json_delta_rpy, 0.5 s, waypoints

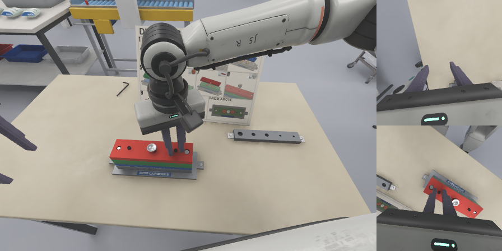R 373 -20 95, 0 0 -100, -17 99 0, 19. L 380 339 131, 0 0 -100, 97 -24 0, 70. Base. Camera 145 -13 467, 62 -11 -77, -18 -98 0

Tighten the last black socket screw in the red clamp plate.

{"right": {"position": {"x": 0.4, "y": -0.1, "z": -0.1}, "rotation": {"roll": 0.2, "pitch": 0.0, "yaw": 22.5}, "grip": 0.00}, "left": {"position": {"x": 0.2, "y": 0.0, "z": 0.1}}, "base": {"forward": 0.1, "left": 0.0, "turn_left": 0.0}}
